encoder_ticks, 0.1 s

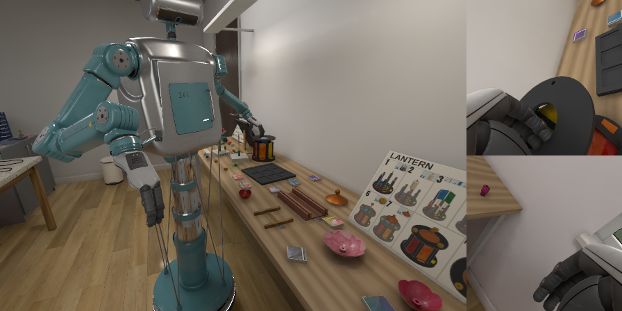R joints -4 40 5 121 25 -79 30, 400 -387 242, 0 0 -100, 97 -25 0, 30, tips 15 25 124, 21 69 125, 4 70 126. L joints 105 145 -132 76 -44 38 94, -11 661 159, 2 2 -100, -97 -23 -2, 42, tips 16 -19 124, 21 -75 125, 5 -77 125. Torso joints 508. Base. Camera 792 -584 499, -60 74 -31, 78 63 -3
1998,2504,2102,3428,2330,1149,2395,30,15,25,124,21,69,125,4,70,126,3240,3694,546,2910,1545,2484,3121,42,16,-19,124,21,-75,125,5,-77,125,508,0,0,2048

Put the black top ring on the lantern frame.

1998,2504,2102,3427,2330,1149,2395,30,15,24,124,21,69,125,4,70,126,3249,3699,547,2905,1546,2489,3109,27,18,-45,117,21,-57,121,4,-68,123,508,0,0,2048
